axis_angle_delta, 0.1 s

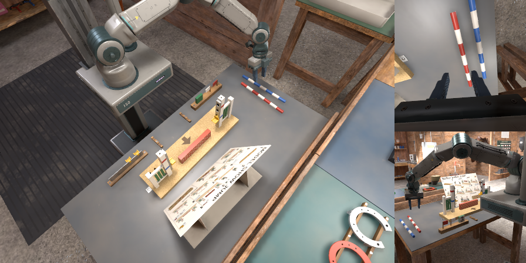R 504 507 903, 25 -2 -97, 21 98 3, 44. Base. Camera 813 -242 1686, -36 34 -87, 73 69 -3

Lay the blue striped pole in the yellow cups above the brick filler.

position: -0.1 4.0 -3.6; rotation: -0.19 -0.50 0.84 8.0
base: 0.0 0.0 0.0
